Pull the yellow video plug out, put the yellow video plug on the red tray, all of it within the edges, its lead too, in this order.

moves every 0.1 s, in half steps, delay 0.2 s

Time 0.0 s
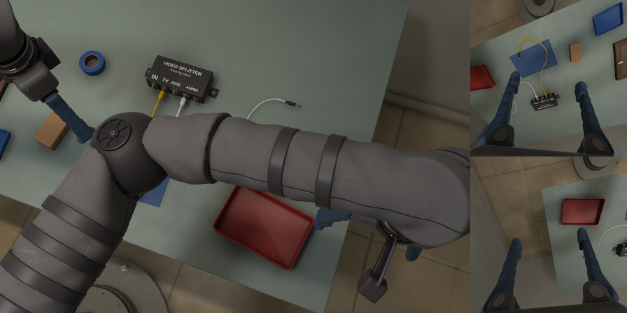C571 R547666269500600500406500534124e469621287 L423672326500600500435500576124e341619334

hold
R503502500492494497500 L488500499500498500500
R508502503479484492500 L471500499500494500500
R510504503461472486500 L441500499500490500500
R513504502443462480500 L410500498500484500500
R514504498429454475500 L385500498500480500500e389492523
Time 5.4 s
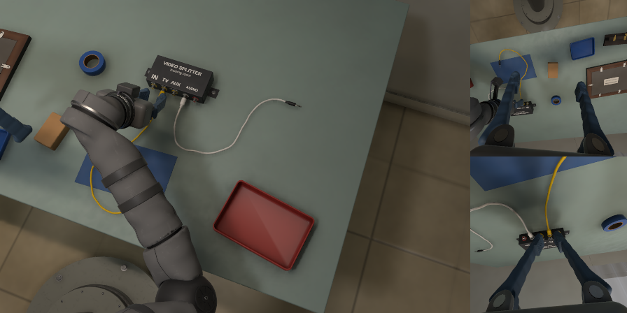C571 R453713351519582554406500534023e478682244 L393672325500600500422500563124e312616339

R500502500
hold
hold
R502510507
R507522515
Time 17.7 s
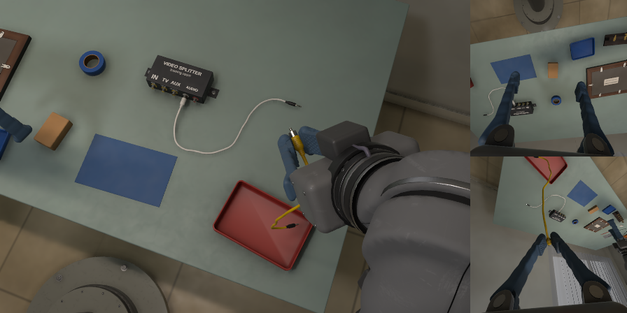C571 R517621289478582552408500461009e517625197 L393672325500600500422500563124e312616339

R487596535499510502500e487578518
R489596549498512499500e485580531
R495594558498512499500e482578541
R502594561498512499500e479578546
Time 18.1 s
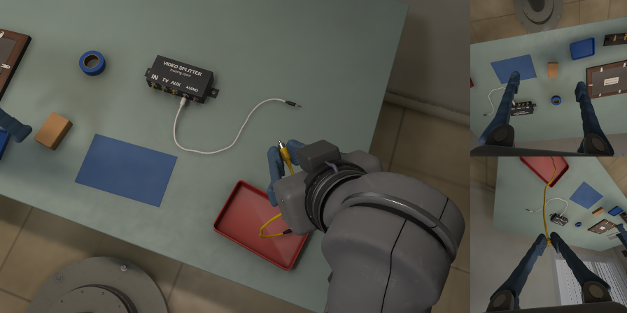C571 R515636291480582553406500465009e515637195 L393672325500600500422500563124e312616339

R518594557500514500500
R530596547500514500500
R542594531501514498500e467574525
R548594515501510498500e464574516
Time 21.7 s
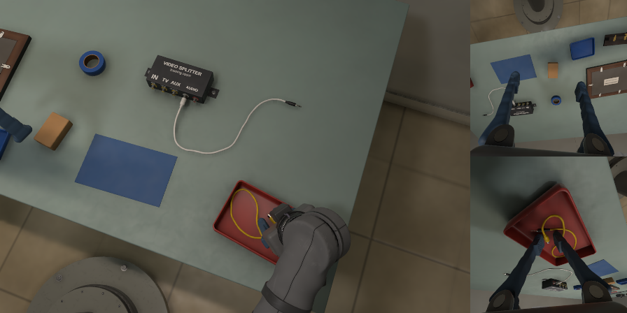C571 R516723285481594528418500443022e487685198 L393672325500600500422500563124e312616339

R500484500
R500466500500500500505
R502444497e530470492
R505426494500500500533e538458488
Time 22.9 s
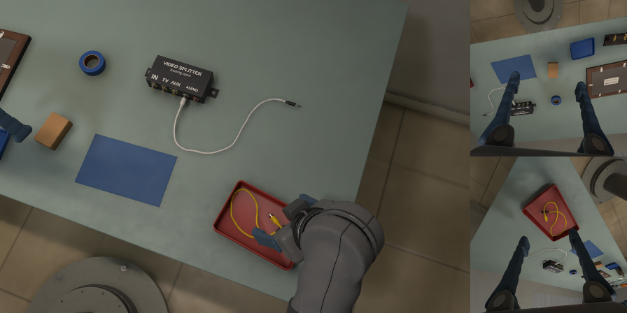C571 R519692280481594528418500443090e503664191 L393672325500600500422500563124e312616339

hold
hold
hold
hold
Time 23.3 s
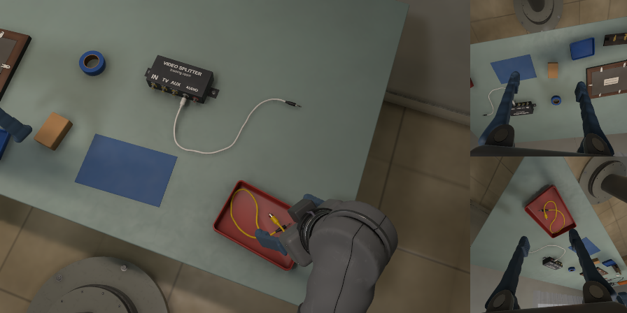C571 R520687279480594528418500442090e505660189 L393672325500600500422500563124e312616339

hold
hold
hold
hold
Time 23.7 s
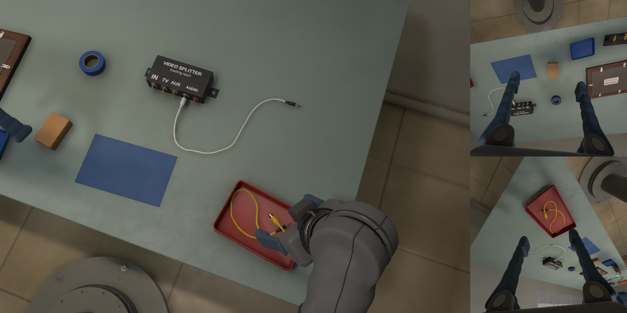C571 R520687279480594528418500442090e505660189 L393672325500600500422500563124e312616339

hold
hold
hold
hold
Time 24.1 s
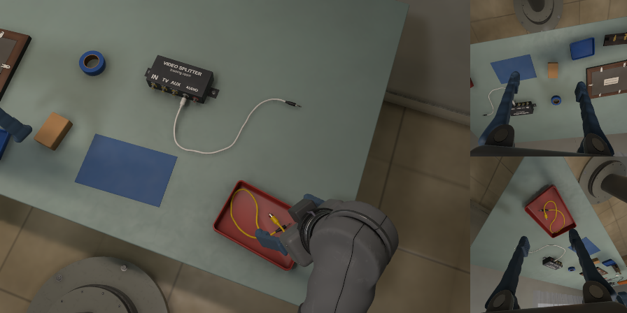C571 R520687279480594528418500442090e505660189 L393672325500600500422500563124e312616339

done
